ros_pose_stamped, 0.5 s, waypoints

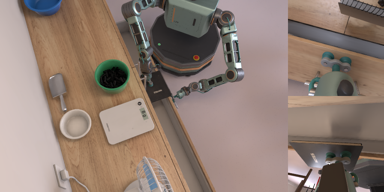R 574 -73 384, 9 21 -97, -52 -82 -23, 0. L 570 96 250, 76 -64 -12, -64 -77 -2, 0. Camera 1375 213 2018, -39 -15 -91, -40 92 1
right_pose: {position: {x: 0.5745, y: -0.0731, z: 0.3839}, orientation: {x: -0.955, y: 0.274, z: -0.015, w: 0.115}}
right_gripper: {position: 0.0000}
left_pose: {position: {x: 0.5699, y: 0.0964, z: 0.2498}, orientation: {x: 0.701, y: -0.262, z: 0.626, w: 0.221}}
left_gripper: {position: 0.0000}

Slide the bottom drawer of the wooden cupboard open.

right_pose: {position: {x: 0.5803, y: -0.0706, z: 0.3366}, orientation: {x: -0.953, y: 0.277, z: 0.026, w: 0.116}}
left_pose: {position: {x: 0.5459, y: 0.1187, z: 0.2507}, orientation: {x: 0.704, y: -0.258, z: 0.622, w: 0.229}}
